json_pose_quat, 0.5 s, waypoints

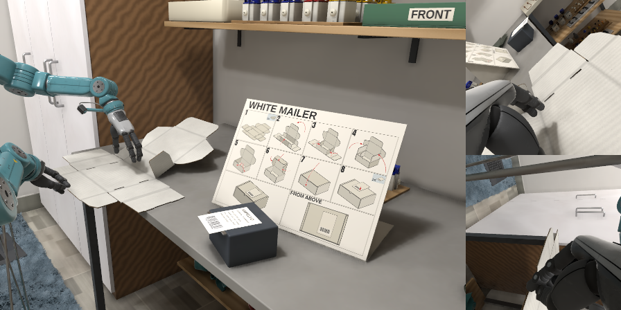R 284 -48 824, 70 2 -71, 7 99 10, 0, tips 14 49 118, 25 47 125, 3 50 126. L 500 14 860, 5 0 -100, -13 99 0, 95, tips 15 8 124, 21 -102 125, 4 -103 126. Base. Camera 27 -1091 1269, 60 73 -33, 77 -63 2
{"right": {"position": [0.284, -0.048, 0.824], "rotation": [0.380, 0.049, 0.923, 0.032], "gripper": 0.000, "thumb": [0.014, 0.049, 0.118], "index": [0.025, 0.047, 0.125], "middle": [0.003, 0.050, 0.126]}, "left": {"position": [0.500, 0.014, 0.860], "rotation": [0.027, -0.064, 0.998, 0.000], "gripper": 0.095, "thumb": [0.015, 0.008, 0.124], "index": [0.021, -0.102, 0.125], "middle": [0.004, -0.103, 0.126]}, "base": [0.000, 0.000, 0.000]}

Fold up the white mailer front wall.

{"right": {"position": [0.282, -0.033, 0.779], "rotation": [0.382, 0.047, 0.923, 0.031], "thumb": [0.008, 0.041, 0.120], "index": [0.027, 0.050, 0.126], "middle": [0.003, 0.051, 0.127]}, "left": {"position": [0.498, 0.017, 0.826], "rotation": [0.027, -0.065, 0.997, 0.002], "index": [0.021, -0.101, 0.126], "middle": [0.004, -0.102, 0.126]}}
